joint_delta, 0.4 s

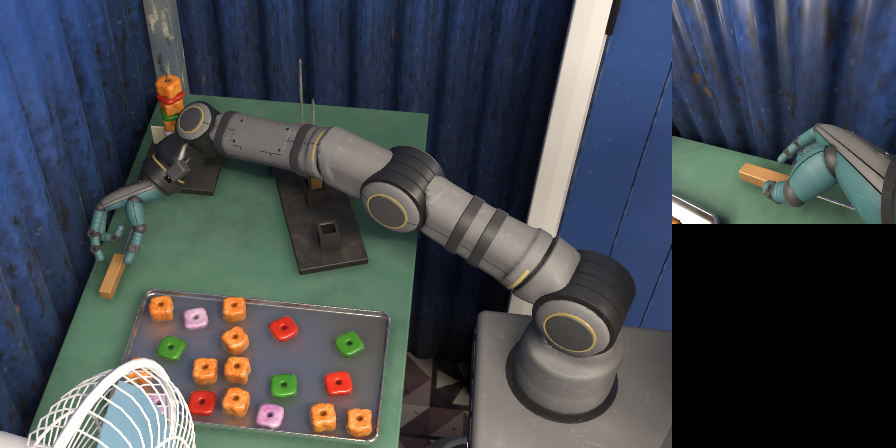R joints 21 66 -2 37 61 63 -27, 689 -60 809, 0 74 -67, 100 0 0, 16, tips 13 19 104, 13 59 105, 5 37 62. Torso joints 369. Base. Camera 260 753 1814, 10 -67 -74, -99 -14 0

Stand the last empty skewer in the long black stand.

R502512506510504487479491t500505500i500492500m500500500 B500500500
